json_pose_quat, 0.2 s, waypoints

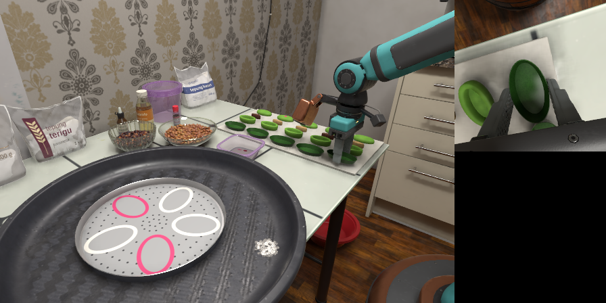R 449 -143 31, 0 0 -100, 25 97 0, 45. Camera 343 678 449, 45 -76 -46, -87 -50 -2
{"arm": {"position": [0.449, -0.143, 0.031], "rotation": [0.001, 0.125, 0.992, -0.001], "gripper": 0.045}}

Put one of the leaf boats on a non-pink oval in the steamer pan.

{"arm": {"position": [0.455, -0.132, 0.069], "rotation": [0.003, 0.114, 0.993, -0.001], "gripper": 0.044}}
